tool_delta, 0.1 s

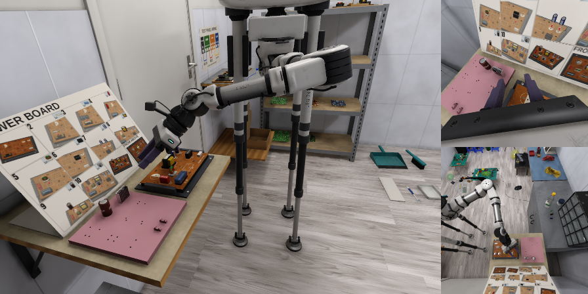R -244 356 614, -73 64 -24, -32 0 95, 41. Base. Camera 437, -3 47 88, 100 6 0

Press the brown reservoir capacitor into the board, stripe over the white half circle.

R513482516515500488500 B500500500
